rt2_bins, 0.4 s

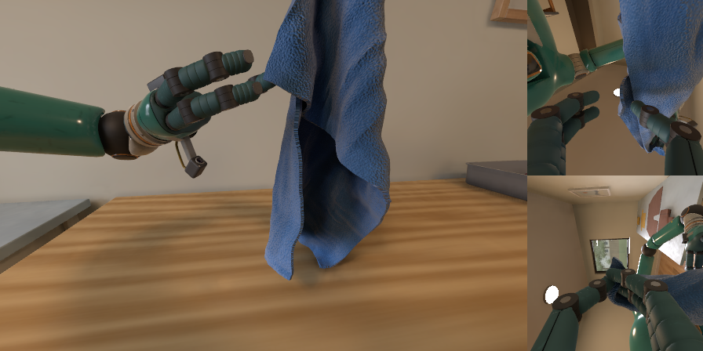R 453 -141 510, -12 99 3, 1 3 -100, 0, tips 0 -8 145, 12 -3 144, -12 7 149. L 397 -34 297, -53 -81 26, 85 -51 14, 40, tips 0 29 145, 12 -28 146, -12 -28 146. Base. Head -9 17. Camera 200 -14 263, 94 -14 -30, -15 -99 0

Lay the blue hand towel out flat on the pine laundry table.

0 128 128 128 128 128 128 255 128 128 128 128 128 128 128 128 128 117 120 132 128 128 128 175 128 128 128 128 128 128 128 128 128 128 128 128 128 128
